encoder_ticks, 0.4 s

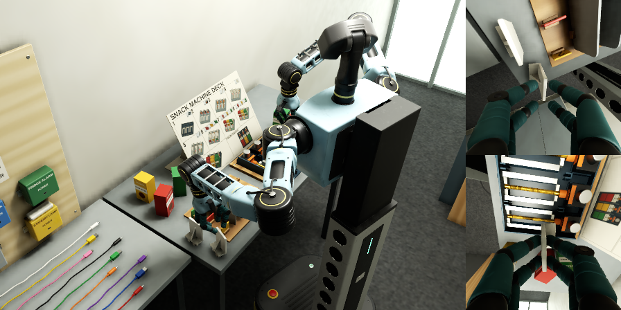R joints 122 30 -119 124 104 -72 62, 360 -99 954, 4 -10 -99, 93 38 0, 2, tips 18 -8 130, 19 9 130, -19 10 131, -19 -8 131. L joints 85 141 -98 139 -86 94 -98, 126 428 916, -23 -17 -96, -10 -97 20, 15, tips 19 15 131, 19 -16 131, -19 -15 131, -19 15 131. Torso joints 681. Base. Camera -635 977 1948, 61 -49 -63, -62 -78 1
3435,2395,690,3462,3233,1234,2751,2,18,-8,130,19,9,130,-19,10,131,-19,-8,131,3020,3648,937,3634,1070,3116,929,15,19,15,131,19,-16,131,-19,-15,131,-19,15,131,681,0,0,2048

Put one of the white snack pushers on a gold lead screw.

3392,2334,660,3459,3187,1288,2890,0,18,1,126,19,-5,123,-19,-6,123,-19,7,123,3020,3648,937,3634,1070,3116,928,15,19,15,132,19,-16,131,-19,-16,131,-19,16,131,681,0,0,2048
